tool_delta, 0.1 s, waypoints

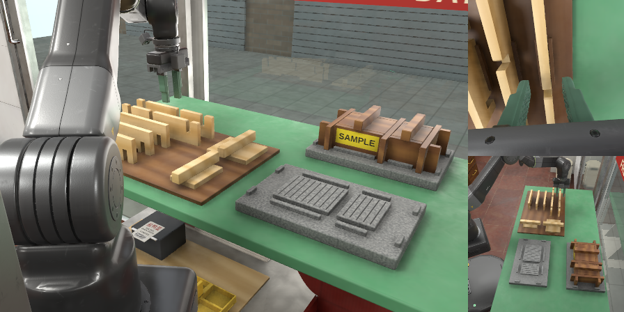R -165 330 1092, 4 100 -2, 57 0 82, 36. Base. Camera 431, 0 42 91, 100 -1 0

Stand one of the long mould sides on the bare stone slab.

R505500522500500500500 B500500500
